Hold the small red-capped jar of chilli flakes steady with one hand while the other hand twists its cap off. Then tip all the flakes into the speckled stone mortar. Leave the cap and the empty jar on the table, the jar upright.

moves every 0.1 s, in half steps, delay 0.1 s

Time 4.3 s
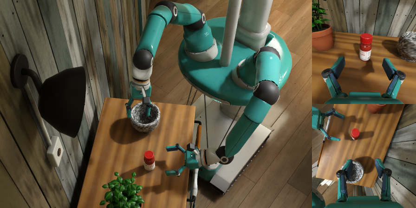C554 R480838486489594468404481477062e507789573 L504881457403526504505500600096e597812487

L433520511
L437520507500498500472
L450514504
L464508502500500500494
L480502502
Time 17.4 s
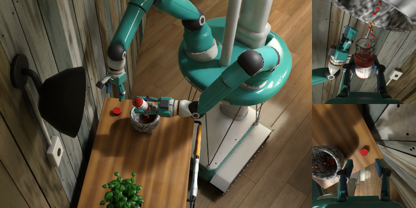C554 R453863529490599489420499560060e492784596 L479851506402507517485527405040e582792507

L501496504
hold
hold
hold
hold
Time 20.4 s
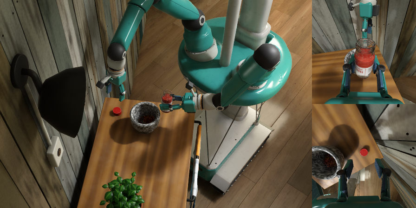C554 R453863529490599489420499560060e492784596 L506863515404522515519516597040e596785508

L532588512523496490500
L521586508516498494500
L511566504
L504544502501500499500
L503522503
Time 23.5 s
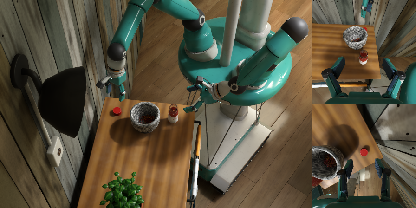C554 R453863529490599489420499560060e492784596 L528856515419558514517500599096e620771526

hold
hold
hold
hold
hold
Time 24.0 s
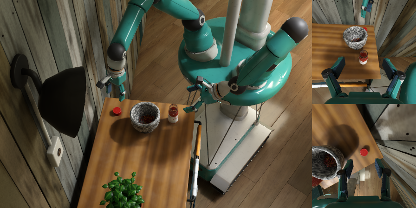C554 R453863529490599489420499560060e492784596 L528857515419558514517500599096e620771526

done
